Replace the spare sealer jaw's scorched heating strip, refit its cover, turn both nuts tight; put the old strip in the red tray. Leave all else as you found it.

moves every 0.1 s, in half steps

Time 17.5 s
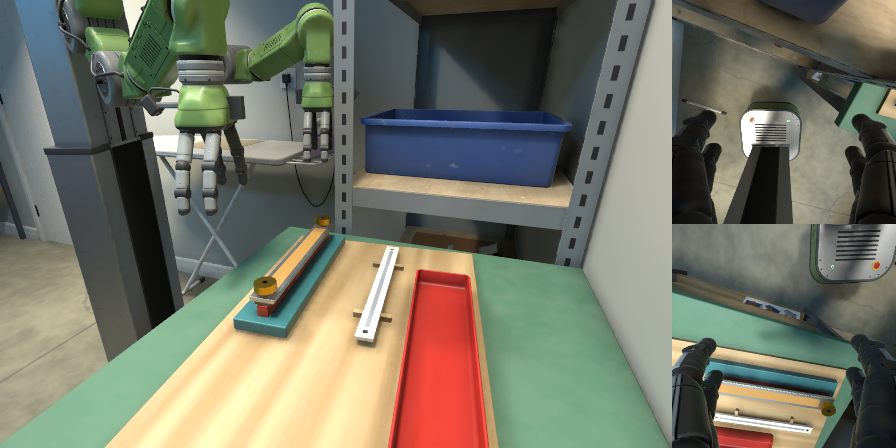C521 R449539384500600500506500600126t518426647i518574647m482574647r482426647e397500436 L485538465500600500494500400126t518574647i518426647m482426647r482574647e428491514

R498498502 L498498502t500499500i500501500m500501500r500499500
R504500502500510500500t500506500i500494500m500494500r500506500 L494500505500504500500t500494500i500506500m500506500r500494500
R512502503500526500500t500512500i500489500m500489500r500511500e506500495 L489502509500508500500t500488500i500512500m500512500r500488500
R520502504500546500500t500511500i500489500m500489500r500511500e509494493 L481504514500514500500t500489500i500511500m500511500r500489500e494502505
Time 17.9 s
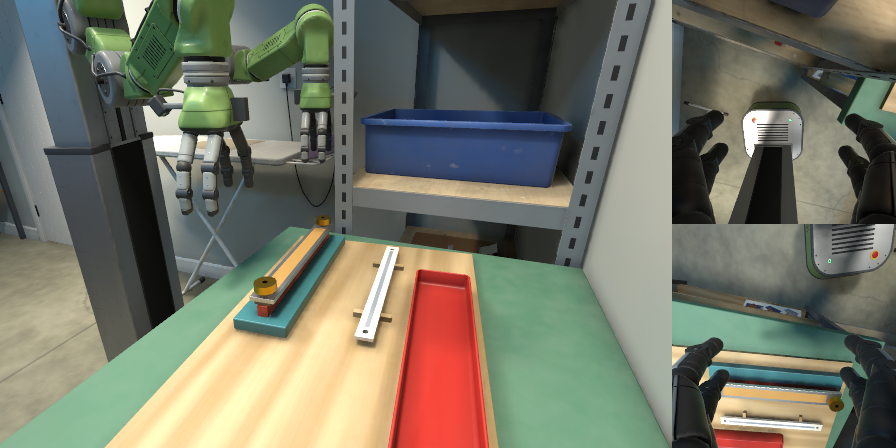C521 R452539384500600500519500598113t518435647i518565647m482565647r482435647e398500436 L484539466500600500490500400113t518565647i518435647m482436647r482565647e427491515

R529504505500564500500t500509499i500490499m500490499r500510499e515498490 L478504518500518500500t500491500i500511500m500511500r500489500
R539506506500580500500t500506500i500489500m500489500r500511500e521506486 L472508523500522500500t500494500i500511500m500511500r500489500
R545508508498596498500t500505500i500489500m500489500r500511500e527510485 L468508525500528500500t500495500i500511500m500511500r500489500
R547508511498606498500t500505500i500488500m500488500r500512500e527508487 L462510526500532500500t500495500i500511500m500511500r500489500
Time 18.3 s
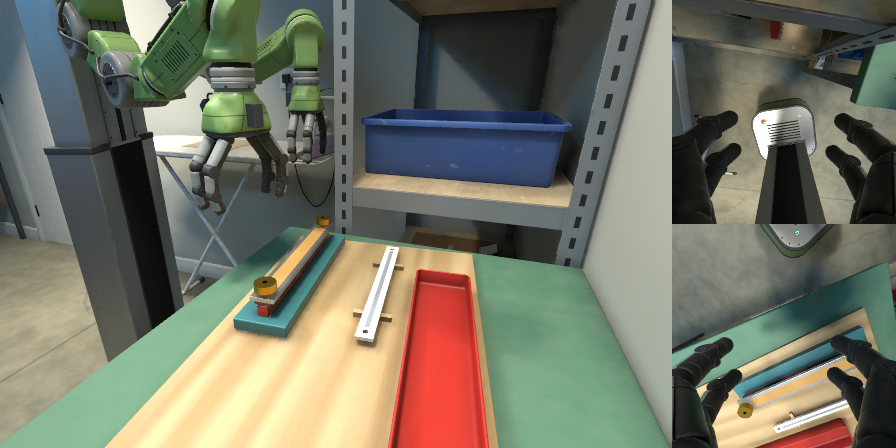C521 R461541385500600500575500566092t518444647i518552647m482552647r482448647e403500433 L477541470500600500471500404091t518556647i518449647m482449647r482551647e421493519

R544508518500608498500t500507500i500489500m500489500r500511500e523510490 L459512530500534500500t500493500i500511500m500511500r500489500
R537508527500608498500t500508500i500489500m500489500r500511500e516510496 L461512530500534500500t500492500i500511500m500511500r500489500
R530508535500610498500t500508500i500488500m500488500r500512500e512516503 L463510528500532500500t500492500i500511500m500511500r500489500e483502514
R524508542500604500500t500509500i500488500m500488500r500512500e507514507 L464508528500530500500t500491500i500512500m500512500r500488500e470498525
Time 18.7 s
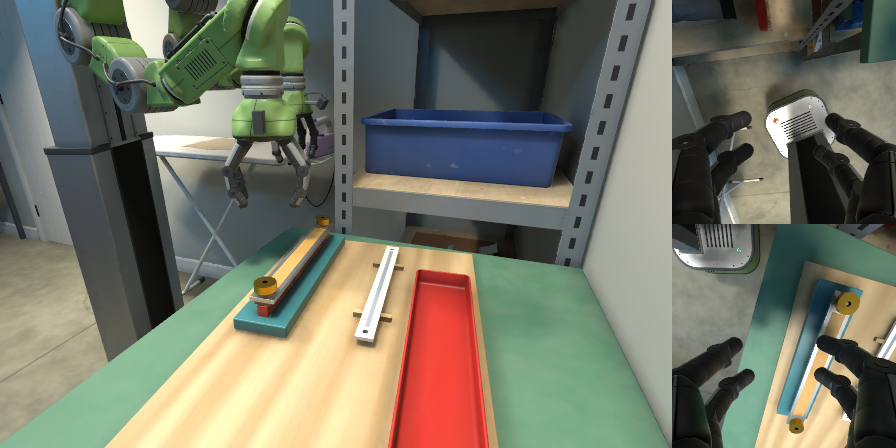C521 R469543391500600500599500490068t518454647i518538647m482538647r482462647e407502432 L469543476500600500448500415068t518546647i518462647m482462647r482538647e413495526

R520508542500596500500t500509500i500489500m500489500r500511500e503512510 L466508525500526500500t500491500i500511500m500511500r500489500
R516506541500586498500t500509500i500495500m500495500r500505500 L470508521500524500500t500492500i500505500m500505500r500495500
R511506535500574498500t500511500i500496500m500496500r500504500 L474508519500522502500t500489500i500504500m500504500r500496500
R509504527500560498500t500505499i500490498m500490498r500510498e501510506 L477506516500518502500t500494499i500510498m500510498r500490498
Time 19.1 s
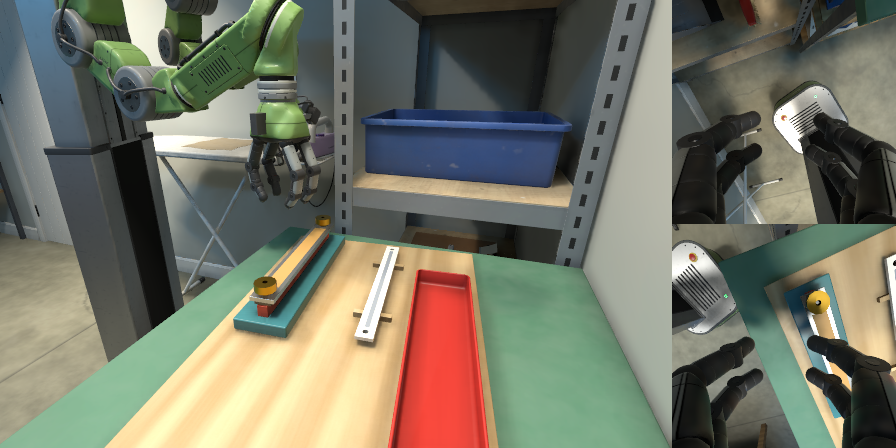C521 R473545399500600499575500434047t518466647i518530647m482530647r482470647e408506434 L463545480500600500434500425048t518534647i518470647m482470647r482530647e407495531

R506504524502546500500t500521494i500468488m500468488r500532488 L483504514500514500500t500479494i500532488m500532488r500468488
R504502516502530500500t500504500i500501500m500501500r500499500 L487504509500510500500t500496500i500499500m500499500r500501500
hold
Ri500517505m500517505r500483505
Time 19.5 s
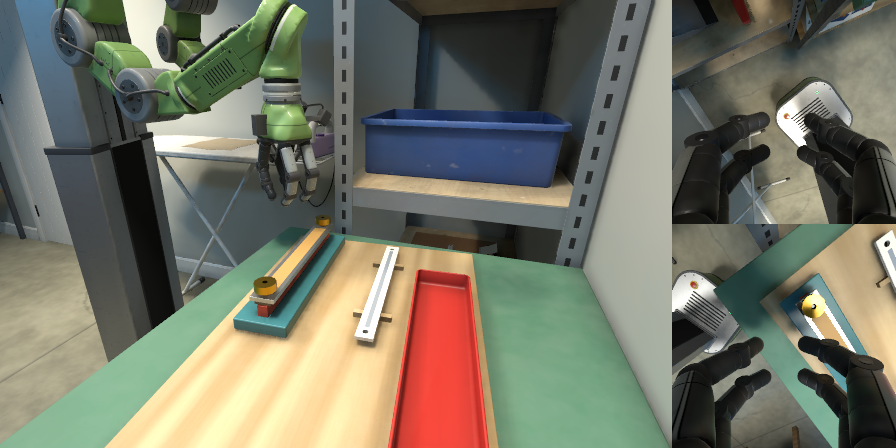C521 R474546402500600500562500422036t518472646i518524646m482524646r482476646e408507434 L461546482500600500429500429036t518528646i518475646m482475646r482525646e405495533

hold
hold
hold
L498498502
R496496502 L496498504
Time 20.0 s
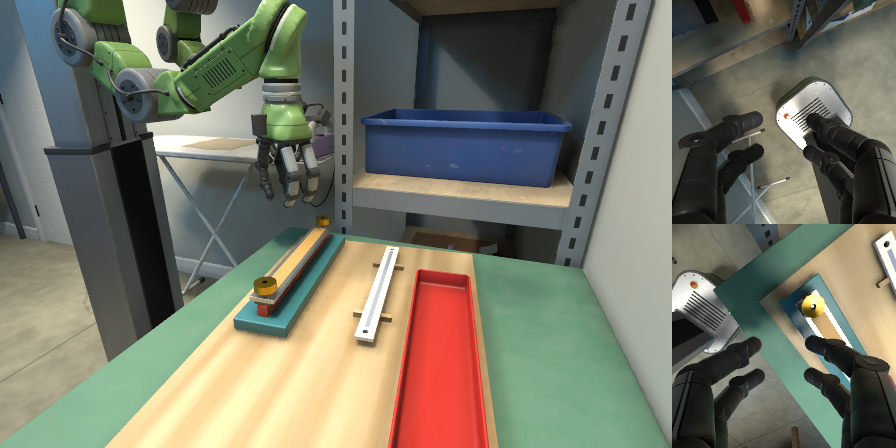C521 R474546402500600500562500422041t518471647i518528647m482528647r482472647e408507434 L461546482500600500429500429041t518529647i518472647m482472647r482528647e405495533

hold
hold
hold
B500498499
B501491498
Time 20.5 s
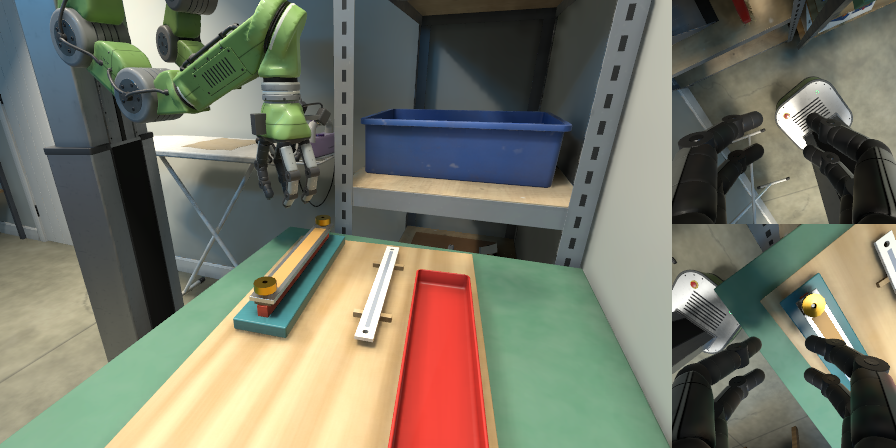C521 R473545402500600500562500422041t518471647i518528647m482528647r482472647e408507434 L461546482500600500429500429041t518529647i518472647m482472647r482528647e405495533

B502482496
B503474494
B504466492
B505459490
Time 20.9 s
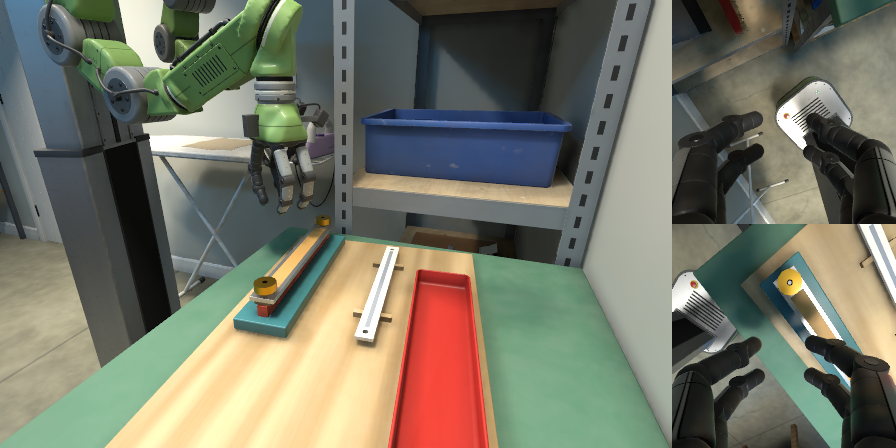C521 R472545390500600500561500421041t518471647i518528647m482528647r482471647e407507423 L462546470500600499428499430041t518529647i518471647m482471647r482528647e406495522

B505453489
B505448488
B506445487
B506443486
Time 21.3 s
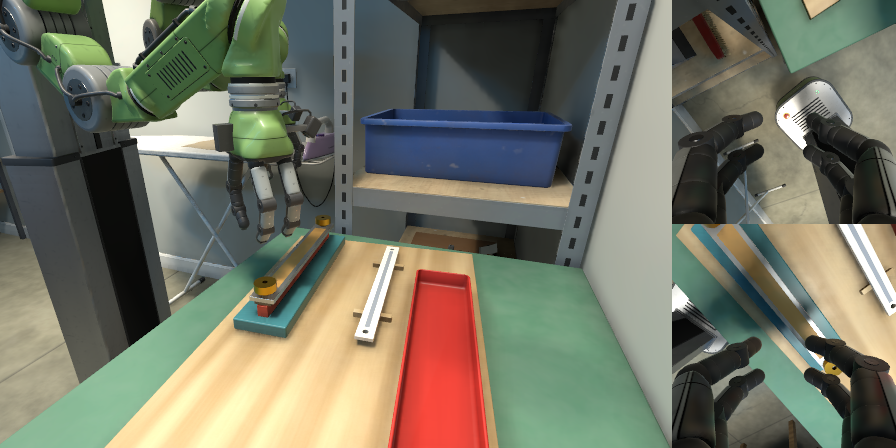C521 R470545363500600500558500419041t518471647i518528647m482528647r482471647e406507399 L462546444500600500426500433041t518529647i518471647m482471647r482528647e408495498

B506441486
R498500500 B506441486
B506443486
B506447487
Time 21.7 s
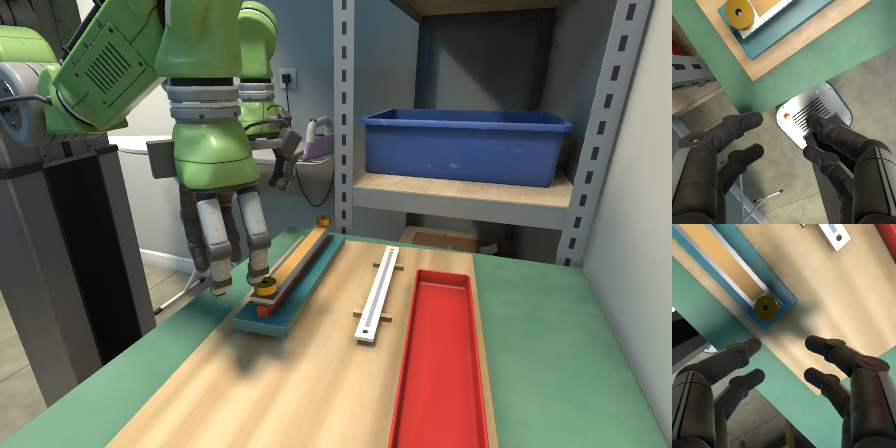C521 R465546333500600501554500416041t518471647i518528647m482528647r482471647e402507372 L461546413500600500423500436041t518529647i518471647m482471647r482528647e409495471

B505451488
B505456490
B504462491
B503470493
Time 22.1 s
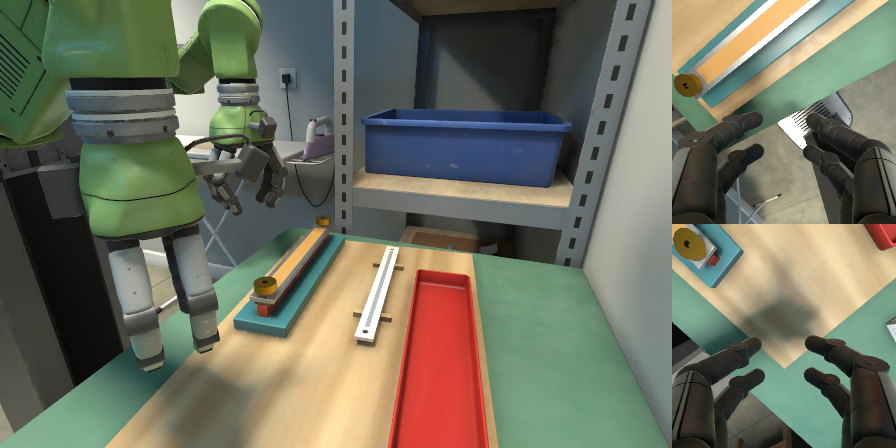C521 R460546310500600501552500414041t518471647i518528647m482528647r482471647e399507351 L459546391500600500421500439041t518529647i518471647m482471647r482529647e409495450

B502478495
B502486497
hold
hold
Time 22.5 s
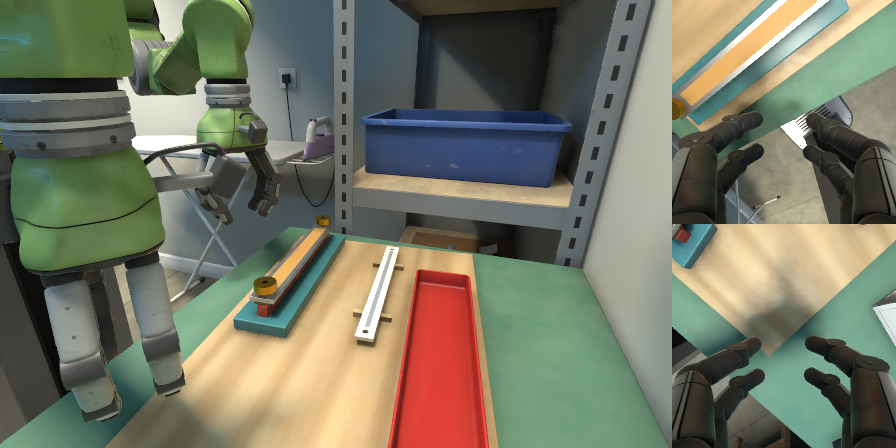C521 R459546302500600501551500414041t518471647i518528647m482528647r482471647e398507344 L458546383500600500420500440041t518529647i518471647m482471647r482529647e409495443

hold
hold
hold
hold
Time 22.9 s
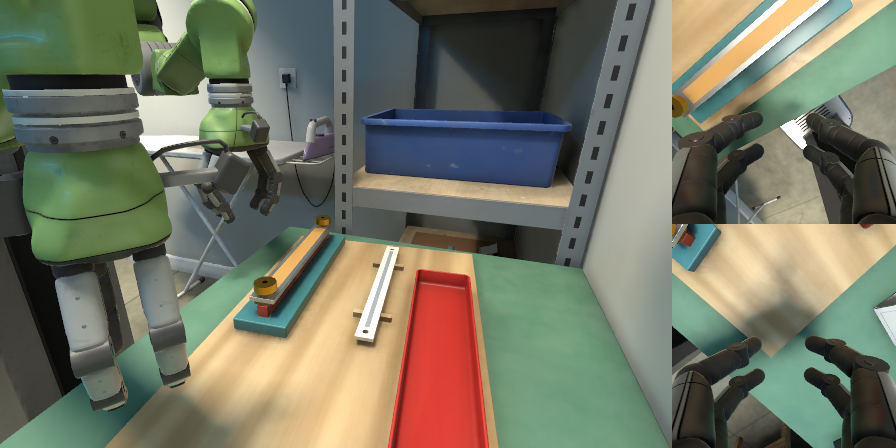C521 R459545303500600500551500414041t518471647i518528647m482528647r482471647e398507344 L458546384500600499420500440041t518529647i518471647m482471647r482529647e409495443

hold
hold
hold
hold
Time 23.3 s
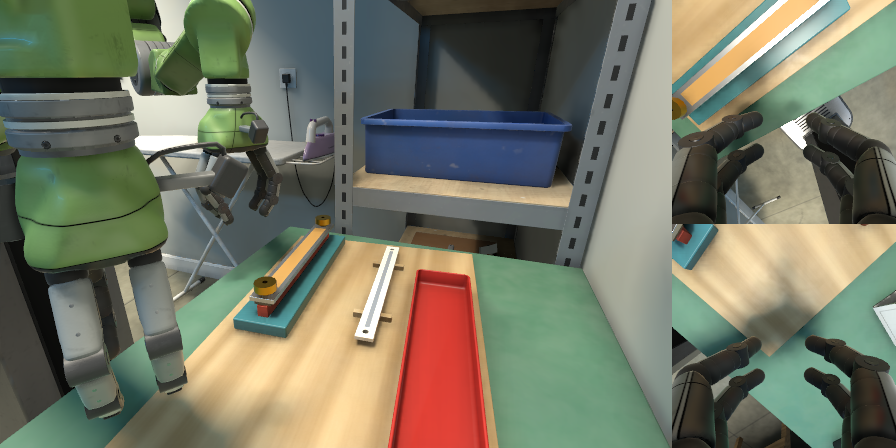C521 R459546302500600500551500414041t518471647i518528647m482528647r482471647e398507344 L458546383500600500420500440041t518529647i518471647m482471647r482529647e409495442

R506500516500496500500 L509500509500498500500
R515502529500490500500e502500502 L519502514500496500500e508514497
R526502544500484500500 L532504521500494500500
R534504557500480500500 L541504528500492500500
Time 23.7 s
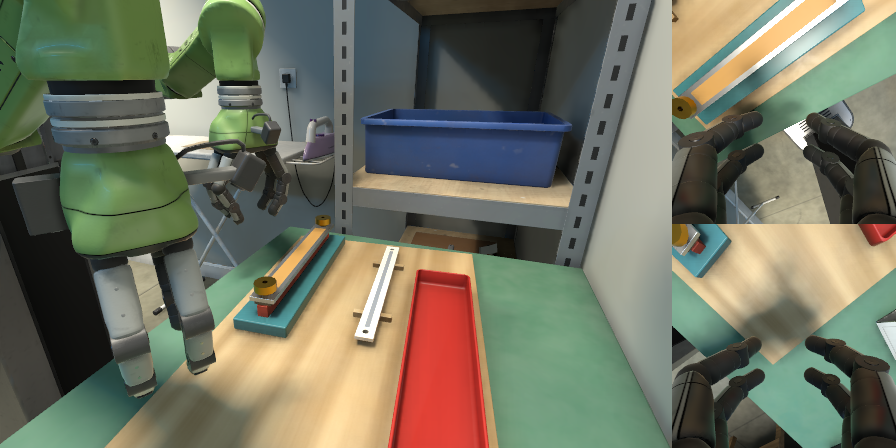C521 R462546308500600500557500418041t518471647i518529647m482528647r482471647e399507345 L462546386500600500422500438041t518529647i518471647m482471647r482529647e411497442

R541506570500476500500 L550506535500490500500
R542508582500474500500 L558508539500488500500
R535506589500472498500 L560508538500488498500
R523508590502472498500 L556508539500490498500
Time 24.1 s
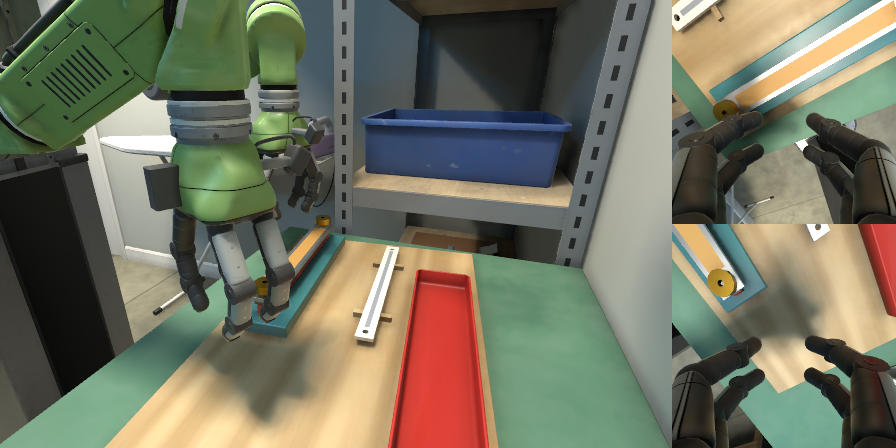C521 R471548325500600500572500430041t518471647i518529647m482528647r482471647e401508348 L475548394499600500427499431041t518529647i518471647m482471647r482529647e415497441

R512506583502474500500 L550506535500490498500
R503506574502478500500 L543504530500492498500
R502504562502482498500 L537504525500494498500
R501502550500484500500 L532504521500494500500
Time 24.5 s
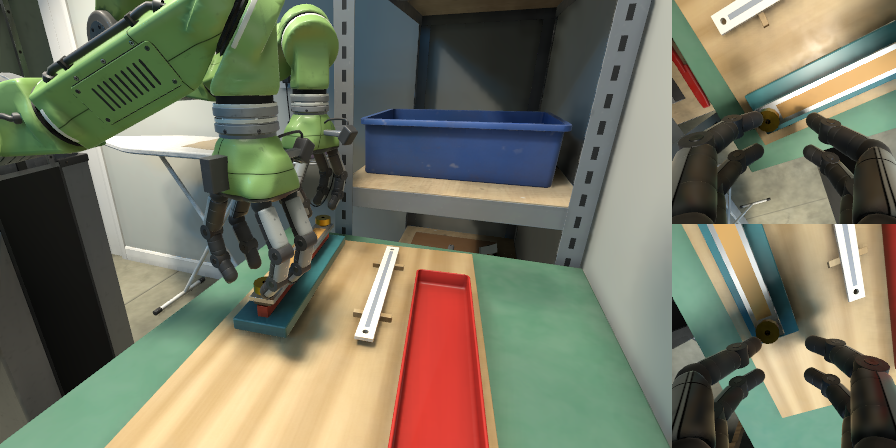C521 R473549342500600500583500444041t518471647i518529647m482528647r482471647e400510352 L485550401500600499432499427041t518529647i518471647m482471647r482529647e420497441

R500502538500488500500 L526502516502494500500
R501502528502492500500 L517502512
R499500514 L507500507500498498500
R498498504
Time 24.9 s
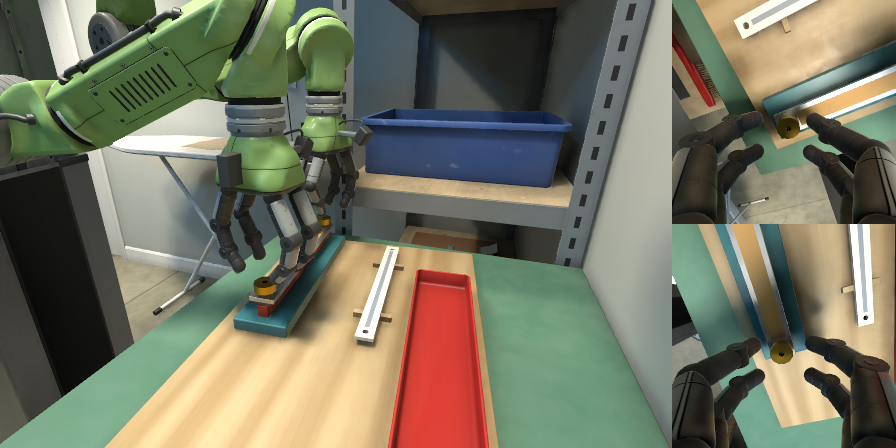C521 R474550348500600500586500449041t518471647i518529647m482528647r482471647e400510353 L490550403500600500434500425041t518529647i518471647m482471647r482529647e423497440

hold
L498498500
hold
hold
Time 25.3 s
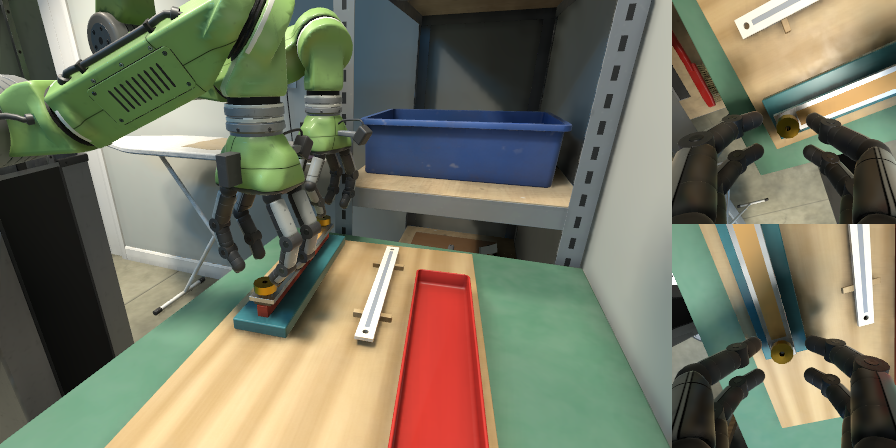C521 R474550348500600500586500449041t518471647i518529647m482528647r482471647e400510353 L490550403500600500434500425041t518529647i518471647m482471647r482529647e422497440

R500500500
L498498498
hold
hold
hold
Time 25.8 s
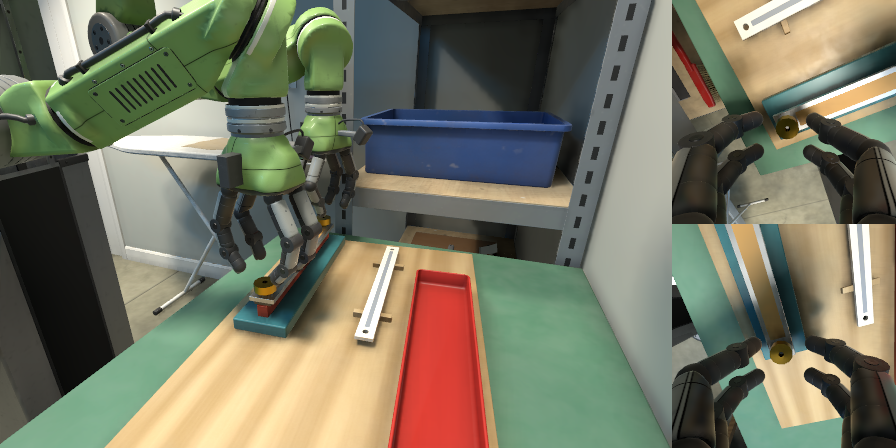C521 R474550348500600501586500449041t518471647i518529647m482528647r482471647e401510353 L490550403500600500434500425041t518529647i518471647m482471647r482529647e422497440

R496508500500490500500t500505500i500495500m500495500r500505500 L498508500500504500500t500495500i500505500m500505500r500495500
R494518501500478500500 L496518500500508500500
R494524499500474500500t500505500i500495500m500495500r500505500 L494524499500508500500t500495500i500505500m500505500r500495500
R494524499500474498500t500505500i500495500m500495500r500505500e488502501 L492522499500508500500t500495500i500505500m500505500r500495500
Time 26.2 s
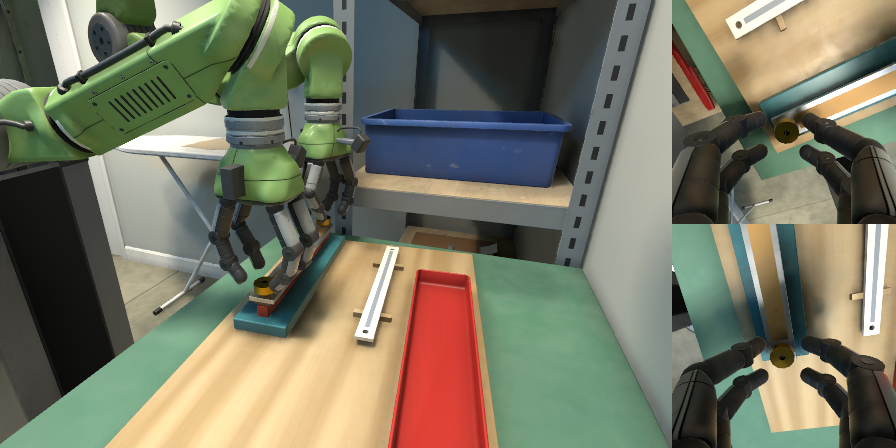C521 R473554348500600501592501461032t518476646i518524647m482524647r482476647e399512353 L489554403500600500431500428032t518524647i518476647m482476647r482524647e422499440

R494518499500480498500t500506499i500492498m500492498r500508498 L494516499500508500500t500494498i500508498m500508498r500492498
R494512501500486500500t500520492i500472488m500472488r500528488 L496512500t500480492i500528488m500528488r500472488
R496506500500492500500t500504499i500494499m500494499r500506499 L498506500500502498500t500496499i500505499m500505499r500495499
Rt500494502i500507503m500507503r500493503 Lt500506502i500493503m500493503r500507503
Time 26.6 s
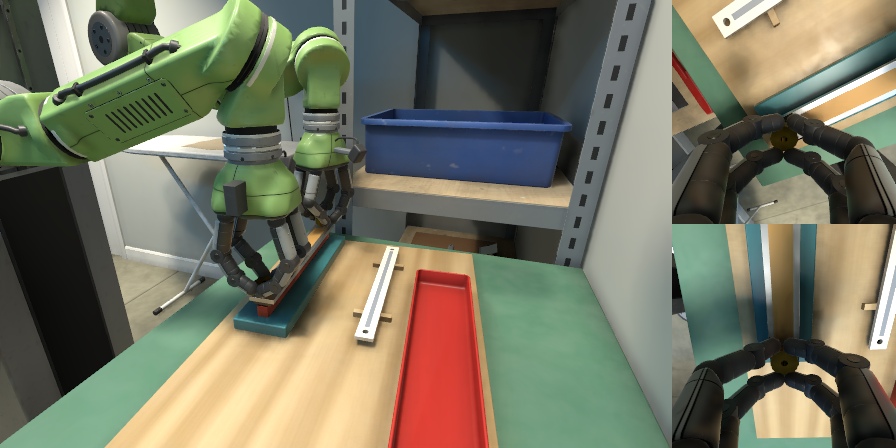C521 R473557347500600500596500472000t518490642i518507641m482507641r482493641e398512353 L489557403500600500428500430001t518510642i518493641m482492642r482507641e421499440

Ri500516506m500515506r500485506 Lt500511505i500484506m500486506r500515506
Rt500495502i500510503m500510503 Lt500506502m500491503
Rt500501501i500498501m500499501r500501501 Lt500499501i500501501m500501501r500499501
Rt500504501m500494500r500506500 Lt500495500i500505500m500506500r500494500
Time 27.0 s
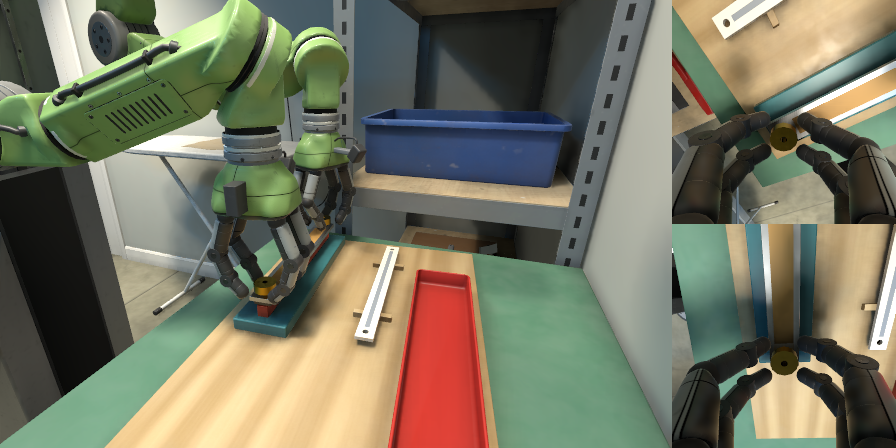C521 R473557347500600501596500472023t518481647i518520647m482520647r482480647e398512353 L489557402500600500428500430025t518520647i518479647m482480647r482521647e421499440

Rt500505500i500494500 Lt500495500i500506500
Rt500506500i500494500m500494500r500506500 Lt500494500i500506500m500506500r500494500
Rt500506500i500494500m500494500r500506500 Lt500495500i500506500m500506500r500494500
Rt500505500i500494500m500494500r500506500 Lt500495500i500506500m500506500r500494500
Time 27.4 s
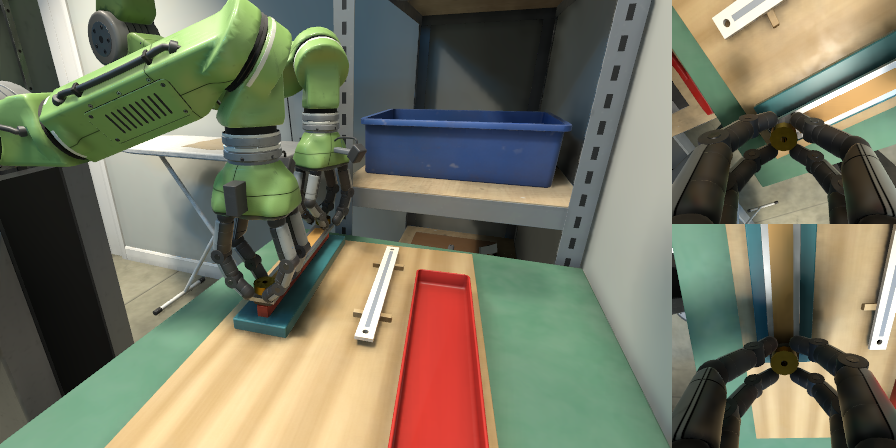C521 R473557347500600501596500472009t518488647i518513647m482513647r482487647e398512353 L489557402500600500428500430010t518512647i518487647m482487647r482513647e421499440

Rt500506500i500494500m500494500r500506500 Lt500495500i500506500m500506500r500494500
Rt500506500i500494500m500494500r500506500 Lt500495500i500506500m500506500r500496500
R498498500500496500500t500501499i500497499m500497499r500503499 L498500502500496500500t500495500i500506499m500502499r500499499
R498498500500474500500t500510495i500485493m500485493r500515493 L498500502500474500500t500493496i500512494m500513493r500486493
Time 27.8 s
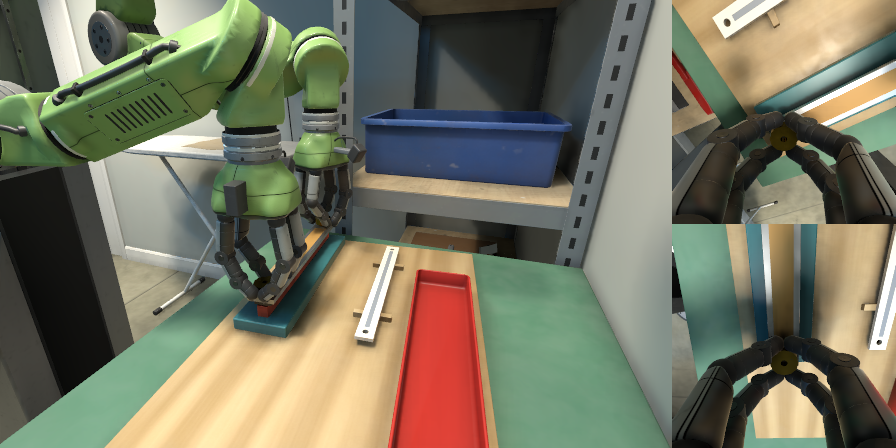C521 R473557347500600501596500473000t519493647i518508648m482508648r482493648e398512353 L489557402500600500429500430000t519507647i518492648m482492648r482510648e421499440

R498500500500446500500t500518490i500473485m500473485r500526485 L498500500500446500500t500487492i500520488m500522487r500477487
R498498500500418500500t500523487i500467479m500467479r500533479 L498498500498418500500t500486491i500521487m500523487r500478488
R496498500500396498500t500519489m500471481 L498496500498398500500t500486493r500479489
R496498502500386498500 L498496500500388500500t500485492i500521488m500524487r500478488
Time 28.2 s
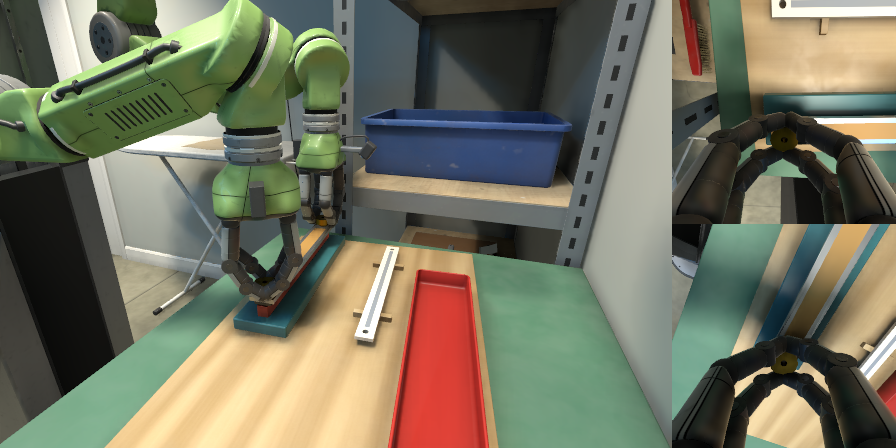C521 R473557347500600501595500531000t520498644i518505646m482502645r482496646e397510353 L489557403500600499479499402000t519506645i518495645m482494646r482505645e421502441

R496498502500386500500 L498496500500384500500t499483491i500524486m500526485r500476486
R496498502500386500500 L498496500500384500500t499481489i500526483m500529482r500473483
R496498500500386500500 L498496500500386500500t499480488i500528482m500530481r500472482
R496498500500386500500e498478500 L498496500500386500500
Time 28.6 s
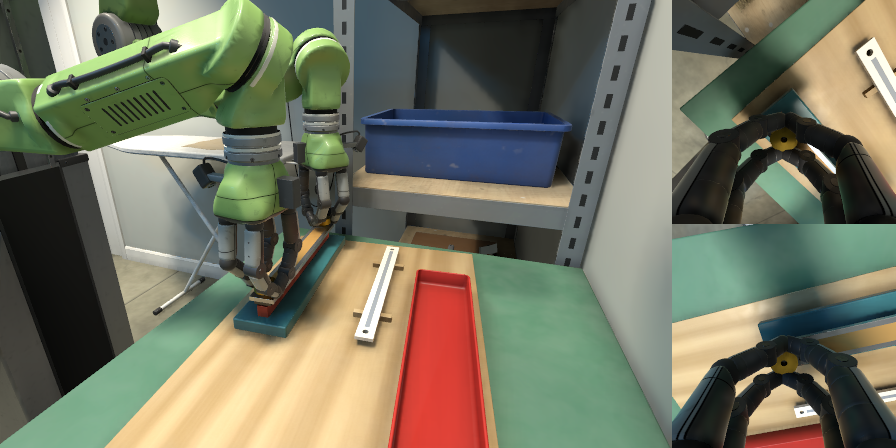C521 R473557347500600501538499593000t520499644i518505647m482502645r482496646e397506353 L489557403500600499562499421000t519504645i518498644m482496645r482502644e422506440

R496498502500386498500t498517490 L498496500500386500500t500482489i500525484r500475484
R496498502500386498500 L498496500500386500500
R496498500500386500500 L498496500500386500500
R496498500500386500500 L498496500500386502500
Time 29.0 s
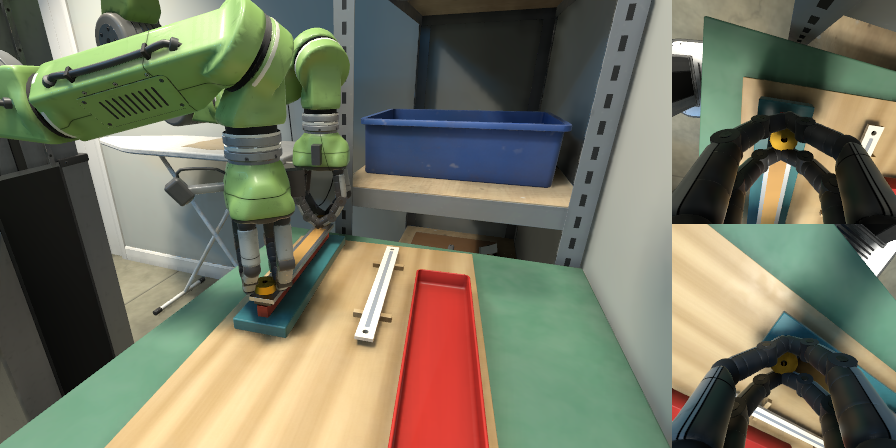C521 R473557347500600501454499589000t520500644i518506647m482501645r482495647e396502353 L489557402500600499600500496000t520504645i518498644m482495646r482502644e422509440

R496498500500386498500 L498496500500386502500
R496498500500386498500e498480500 L498496500500386500500
R496498500500386500500 L498496500500386500500
R496498500500384500500e502490500 L498496500500386500500
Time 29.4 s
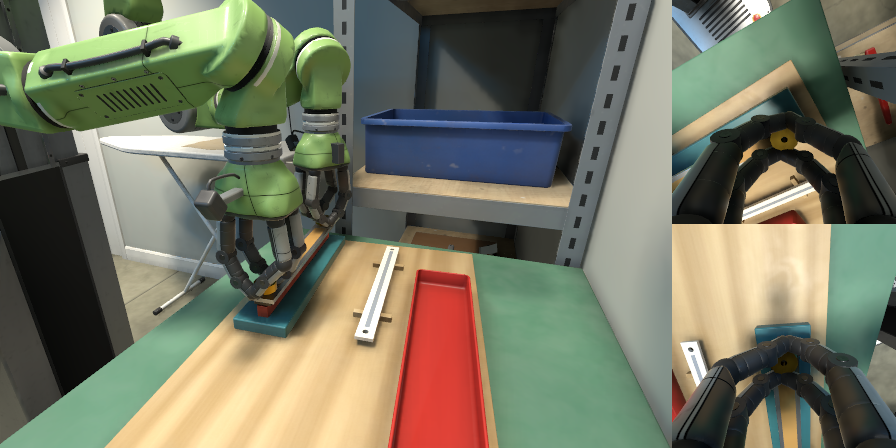C521 R473557347500600500402500521000t519500644i518506647m482501645r482495647e396498353 L489557402500600499567500574000t520505645i518498644m482495646r482502644e423512440

R498498500500386498500i500467478e500502500 L498496500500386500500e506506497
R498498500500386498500 L498496500500386500500
R498498500500386500500e502504500 L498496502500386500500e502500498
R498498500500386500500 L498496502500386502500
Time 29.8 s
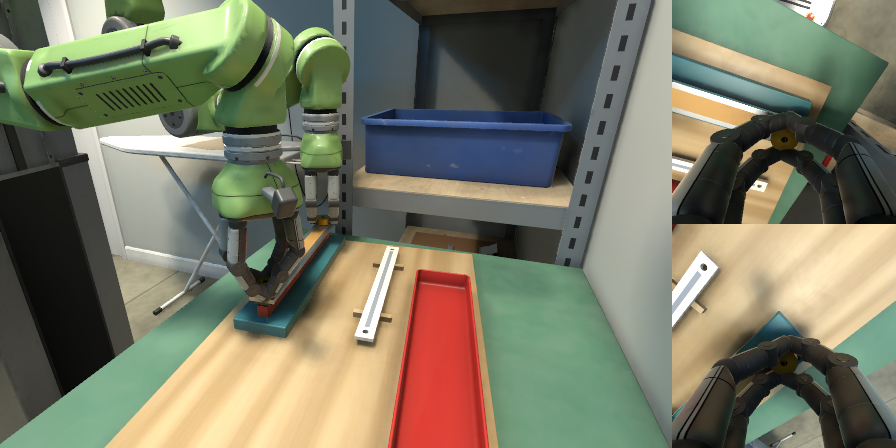C521 R473557347500600500421500439000t519501643i518507648m482501645r482494647e396498353 L489557402500600500487501599000t520505645i518498644m482495646r482502644e423514439

R498498500500386498500 L498496500500386502500
R498498500500386498500e500500500 L498496500500386500500e506504497
R498498500500390500500i500465477 L498496500500390500500
R498498500500406500500 L498496500500406500500
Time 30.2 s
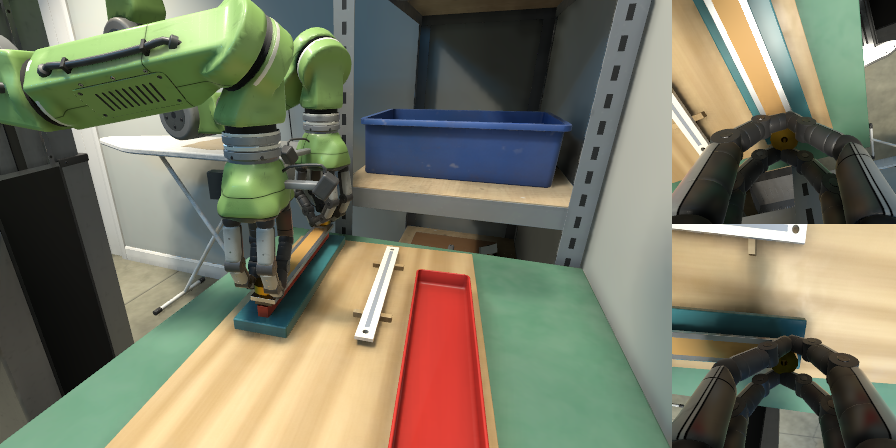C521 R473556347500600500494500400000t519501643i518509648m482500644r482494647e396498353 L489557402500600500416500555000t520505645i518498644m482495646r482502644e424515439

R498498500502430500500 L498496500500430500500
R498498500500462500500 L498496500500462500500t499483491i500521487m500526484r500478487
R498498500500488500500e502512500 Lt499487493i500516491m500521488r500483491e504514500
Rm500474483
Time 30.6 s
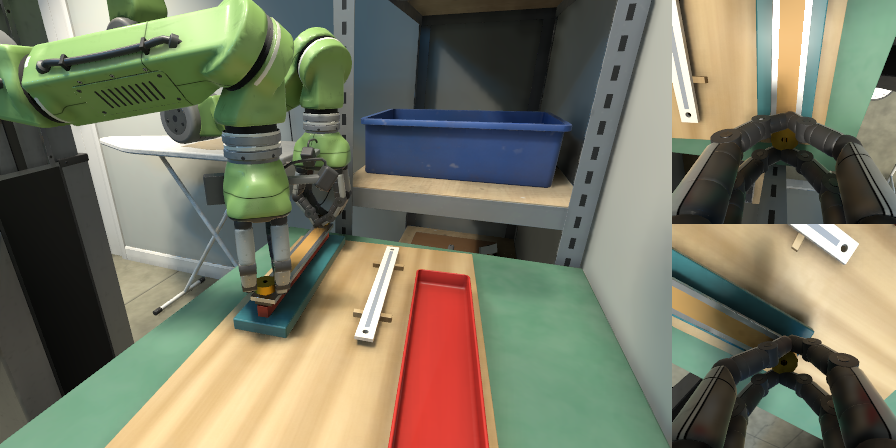C521 R473556347500600500527500404000t519501643i518509648m482500644r482493648e396497353 L489557403500600500403500524000t520505645i518499644m482495646r482502644e424517439

hold
Rt499514491m500475483 Lt499487493
R498498502500502500500t499507495i500474484m500484490r500524485 L496496500500502500500t499493496i500508495m500513493r500491495
R498498502500506500500t499492501i500494494m500503499r500505494 L496496500500506500500t499504499i500494500m500498498r500505500
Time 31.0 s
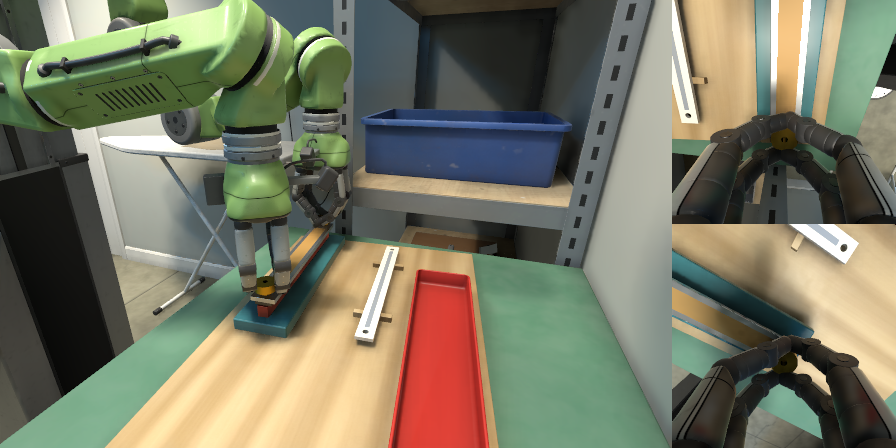C521 R473557347500600500526500403000t519501643i518507648m482500644r482493647e396498353 L489557403500600500403500526000t520505645i518498644m482495646r482502644e425517439

R498498502500508500500t499482503i500509498m500517502r500490498 L498496500500508500500t499512501i500484502m500488500r500516502
R496498502500512500500t499482504i500511500m500518503r500488500 L498496500498510500500t499514502i500482503m500486501r500517502
R498496502500530500500t499485503i500513501m500518503r500486502 L496498500498528500500t499511502i500484503m500487502r500516503
R498500500500552500500t500494501i500507501r500494501 L496500502500550500500t500504501i500494501m500494501
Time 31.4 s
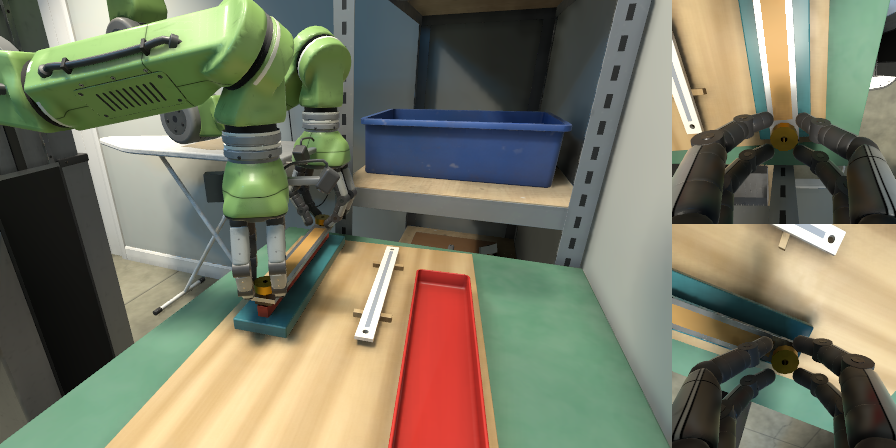C521 R473556347500600501508501400021t518481646i518518646m482518646r482482646e396499353 L488556402500600499409500542023t518519647i518480646m482482646r482519647e424517439

R498500500500578500500t500499500i500502500m500503500 L498500502500574498500i500499500m500499500r500502500
R498498500500600500500m500499500 L498500500500592498500t500499500r500498500
R498500500500608500500 L498498500500600500500i500501500m500501500
R498500500498608500500 L498498500500602500500i500501500
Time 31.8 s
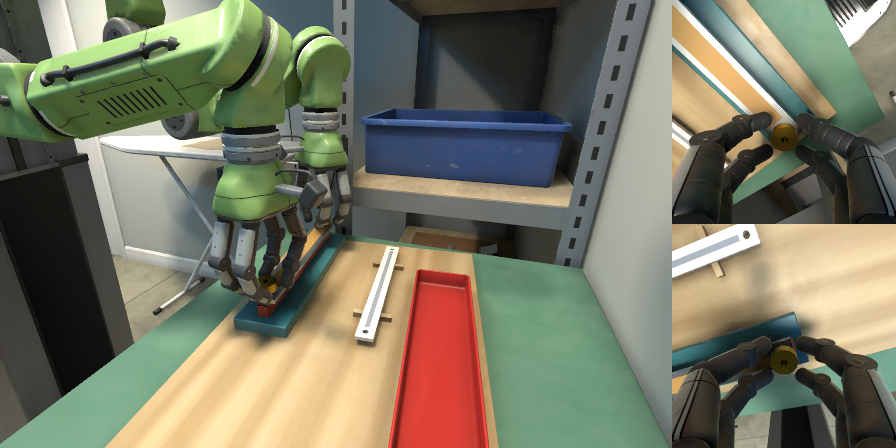C521 R473557347500600501438501422022t518481646i518519647m482519646r482481647e396502353 L488556402500600499458501591022t518519647i518481646m482481646r482519647e424515439

R498498500498610500500 L498500502500602498500
R498498502500610500500 L498500502500602500500
R498498502500608500500 L498498502502600500500
R498500500500610500500 L498498500500602498500
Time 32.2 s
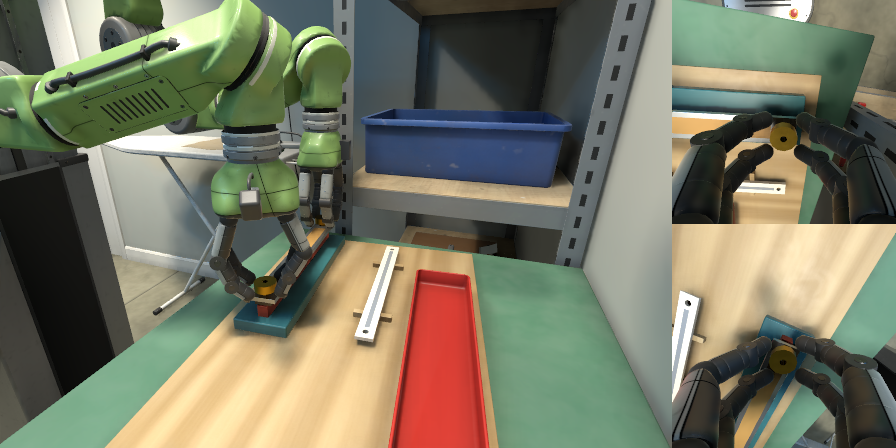C521 R473556347500600500400500494022t518481646i518519647m482519646r482481647e396506353 L488556403500600500533500594022t518519647i518481646m482482646r482519647e423512439

R498500500500610500500 L498498500500604498500
R498498500500610500500 L498500502500602500500
R498498500500610500500 L498500500500602500500
R498500502500608502500 L498498500500602500500
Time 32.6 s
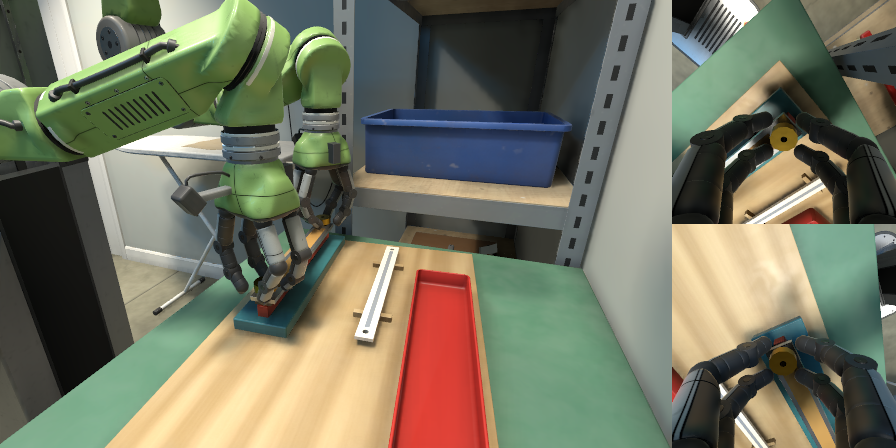C521 R472556347500600500429500570022t518481646i518519647m482519646r482481647e397510353 L488556402500600500590500543022t518519647i518481646m482482646r482519647e423510440

R500498502500608502500 L498498500500602500500
R500498500500610500500 L500498502500602498500
R498500500500610500500 L498498502500602498500
R496500500500610500500e502510500 L498498500500602500500
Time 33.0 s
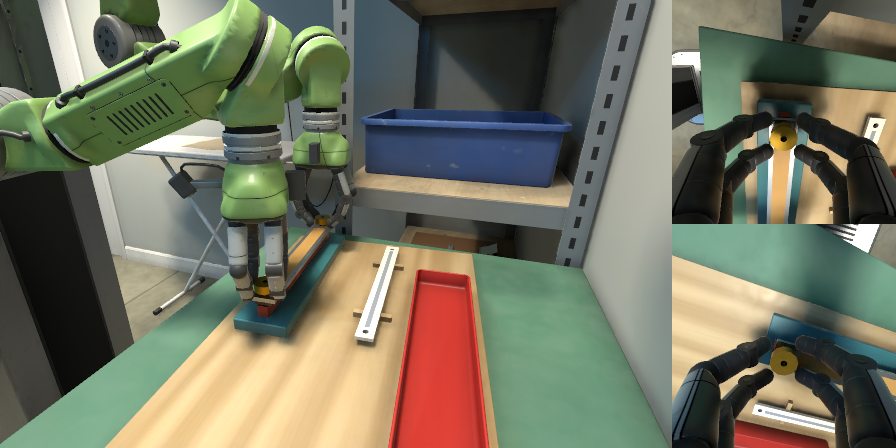C521 R473557347500600500504500600022t518481646i518519647m482519646r482481647e398513353 L489556403500600500594500467022t518519647i518481646m482482646r482519647e422507440

R498498500500608500500 L498500500500602500500
R498498500500608500500 L498498500498602498500
R498498502500610500500 L498498502500602498500
R498500502500610500500 L498500500500602500500
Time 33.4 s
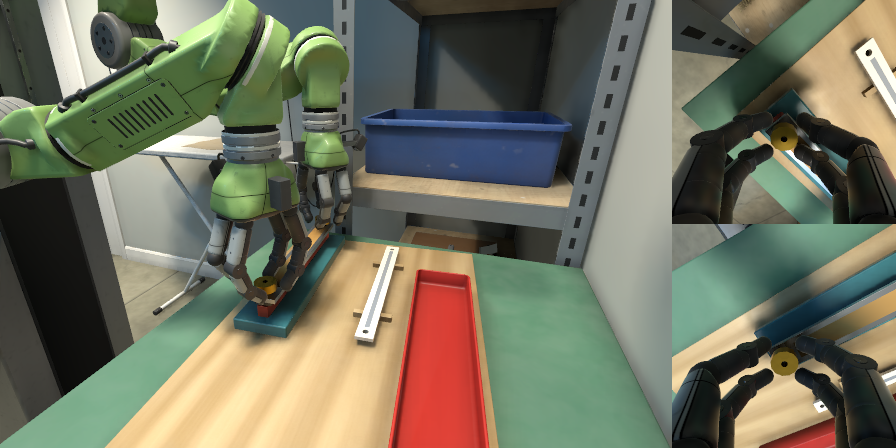C521 R473556347500600500577500564022t518481646i518519647m482519646r482481647e399516353 L489556403500600500544500410022t518519647i518481646m482482646r482519647e422504440

R500500500500610500500 L498500500500602500500
R498498500500610500500e506508499 L498498502500602500500
R498498500500610500500 L498498500500602500500
R498498500500606500500 L498498500500598498500
